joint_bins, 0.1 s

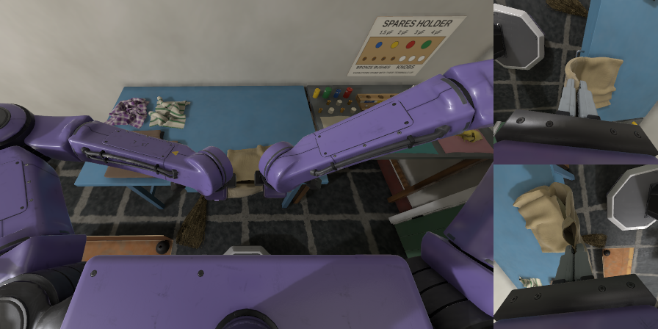R joints 137 24 55 140 -69 -62 32, 327 -63 1048, 26 3 -96, -96 0 -26, 6. L joints 100 38 78 140 -73 -101 44, 327 73 1034, 26 0 -97, 97 0 26, 9. Torso joints 836. Base. Head 0 60. Camera 111 0 1536, 50 0 -86, 0 -100 0

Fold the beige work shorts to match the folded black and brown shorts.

129 128 129 130 128 128 130 11 129 128 128 130 128 127 130 14 128 128 128 128 128 128
